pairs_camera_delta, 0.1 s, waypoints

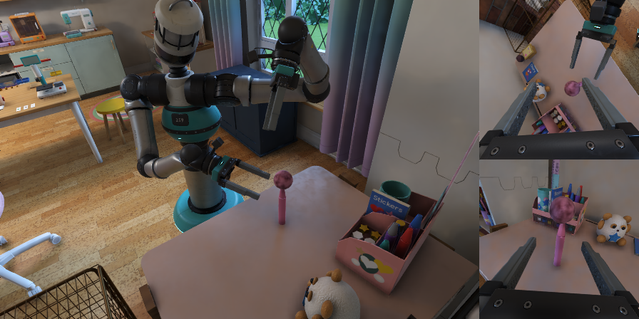R 60 73 770, 90 37 -21, -40 56 -73, 80. L 74 -85 670, -23 97 10, -4 -11 99, 80. Camera 645, -8 -80 -59

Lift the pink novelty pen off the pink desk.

R: position x=+6 y=+13 z=+1 rotation rx=+0.0 ry=+0.4 rz=+0.0 | L: position x=-3 y=-1 z=-1 rotation rx=+0.3 ry=+1.5 rz=-0.6
